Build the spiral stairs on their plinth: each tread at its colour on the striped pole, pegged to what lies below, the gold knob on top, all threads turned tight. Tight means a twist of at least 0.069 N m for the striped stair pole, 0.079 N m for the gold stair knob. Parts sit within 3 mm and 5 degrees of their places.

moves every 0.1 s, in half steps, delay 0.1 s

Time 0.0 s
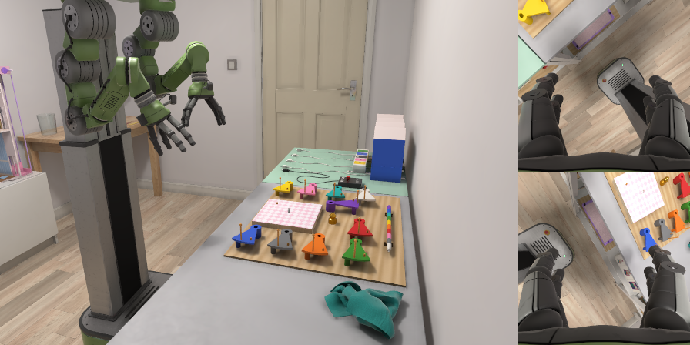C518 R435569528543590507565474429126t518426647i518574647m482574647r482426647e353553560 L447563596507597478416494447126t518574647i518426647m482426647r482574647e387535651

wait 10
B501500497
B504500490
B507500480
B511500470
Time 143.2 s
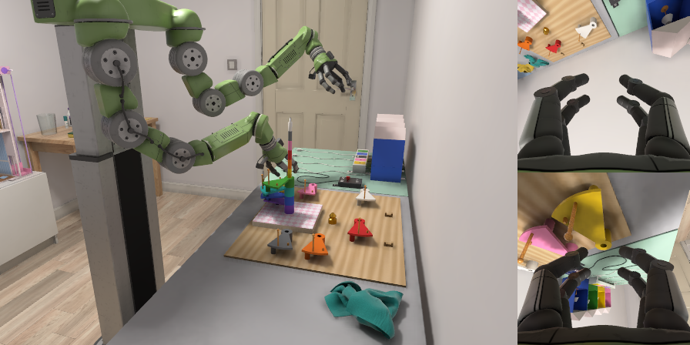C518 R525613590543581540431500573044t518470647i518530647m482530647r482471647e437573519 L576534611546571447575500566043t518530647i518471646m482470647r482530646e488529615

R519536520
R514530515
R510522511
R503512505
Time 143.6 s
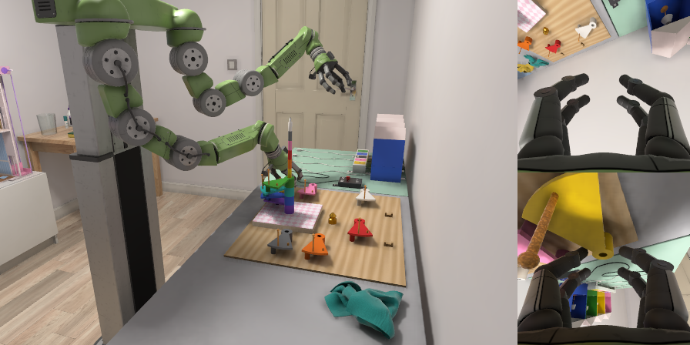C518 R529621594543581540431500573044t518470647i518530647m482530647r482471647e440572522 L577534612546571447575500566043t518530647i518471646m482470647r482530646e488529615

hold
hold
Rt500504500i500497500m500497500r500503500
Rt500506500i500495500m500495500r500506500
Rt500506500m500495500
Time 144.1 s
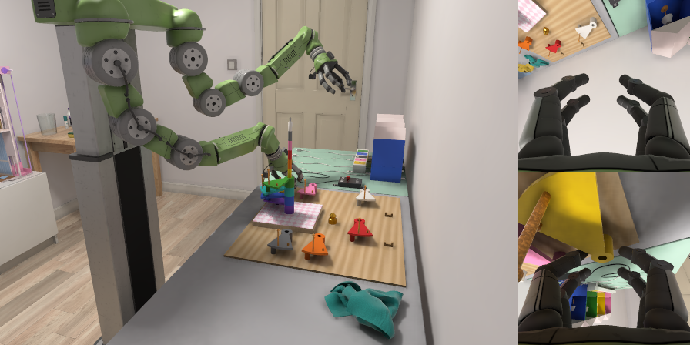C518 R529621594543581540431500573039t518473647i518528647m482528647r482473647e441572522 L577534611546571447576500566043t518530647i518471646m482470647r482530646e488529615

Rt500506500i500495500m500495500r500506500
Rt500506500i500495500m500495500r500506500
Rt500506500i500495500m500495500r500506500
Rt500506500i500495500m500495500r500506500
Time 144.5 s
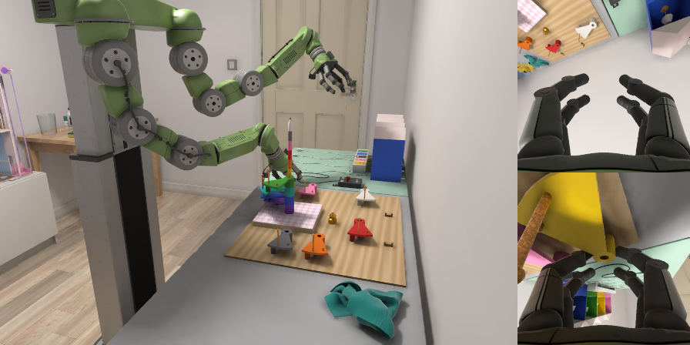C518 R529621594543581540431500573027t518480647i518523647m482522647r482480647e441572522 L577534611546571447575500566043t518530647i518471646m482470647r482530646e488529615

Rt500501499i500500499m500495500r500506500
Rm500495500r500506500
Rm500495500r500506500
Rm500495500r500506500
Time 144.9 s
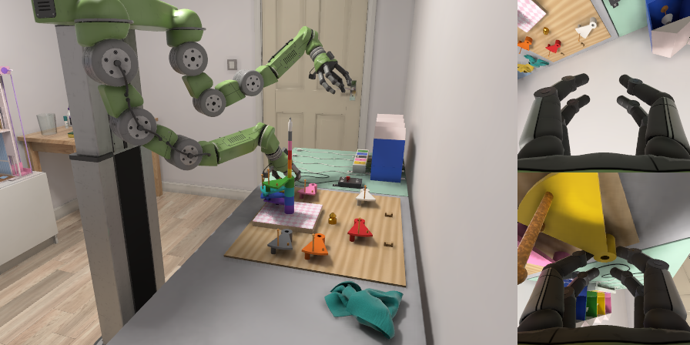C518 R529621594543581540431500573028t518480647i518524646m482516647r482487647e441572522 L577534612546571447575500566043t518530647i518471646m482470647r482530646e488529615

Ri500501501m500495500r500506500
Rm500495500r500506500
Rm500495500r500506499
Rm500495500
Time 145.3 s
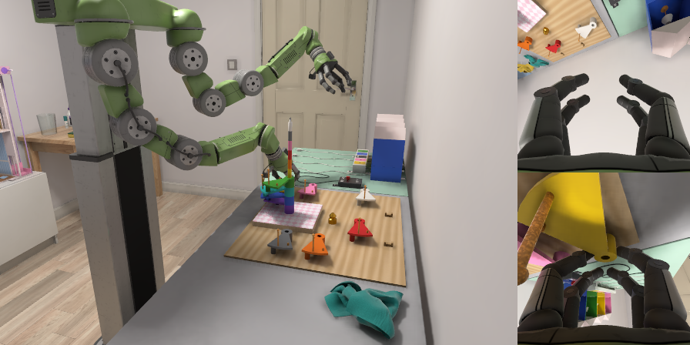C518 R529621594543581540431500573029t518480646i518525647m482511647r482494647e441572522 L577534611546571447575500566043t518530647i518471646m482470647r482530646e488529615

Rm500495500
Ri500498499m500499499
Rt500509497i500484495m500487493r500514493
Rt500518493i500472489m500475486r500525485
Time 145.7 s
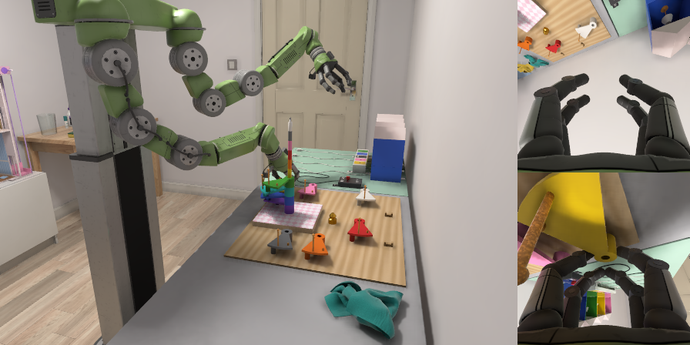C518 R529621594543581540431500573026t518481646i518523646m482508646r482495646e441572522 L577534612546571447575500566043t518530647i518471646m482470647r482530646e488529615

Rt500524489i500466484m500468479r500532478
Rm500469480r500531479
hold
hold
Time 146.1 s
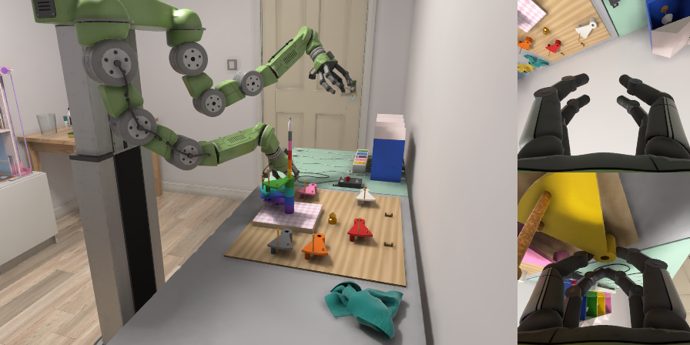C518 R529621594543581540431500573023t518483646i518522646m482507645r482497645e441572522 L577534611546571447575500566043t518530647i518471646m482470647r482530646e488529615

R499480498
R498456496
R492428488
R487406478500502500500
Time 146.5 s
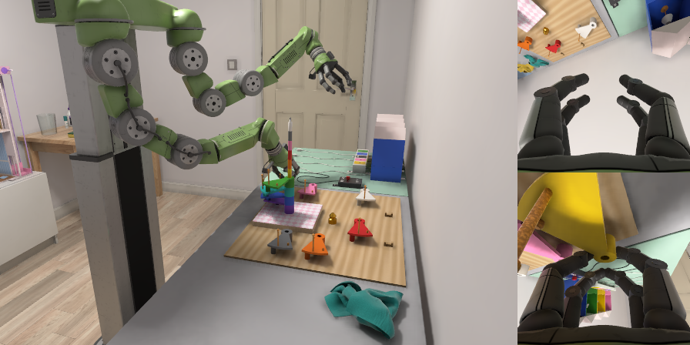C518 R529613593543581540431500573023t518483646i518522646m482507645r482497645e440571522 L577534612546571446576500566043t518530647i518471646m482470647r482530646e488529615

R483394466500504500500
R479392457500504500500
R476394452500504500500
R476396447498504501500
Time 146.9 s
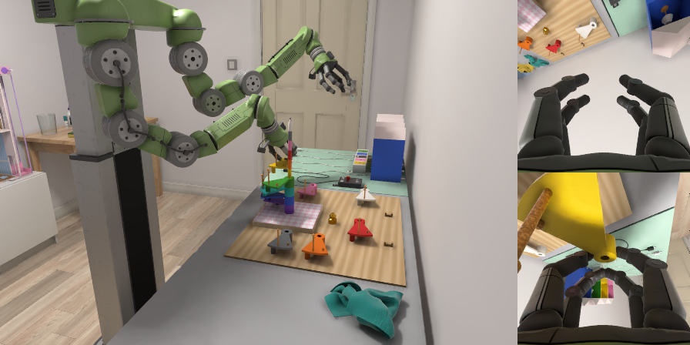C518 R525590585545580539434500575023t518483646i518522646m482507645r482497645e438568519 L577534611546571446576500566043t518530647i518471646m482470647r482530646e488529615

R477398445498504501500e504478489
R476398443498504501500e509480491
R476400438498504501500
R476404434
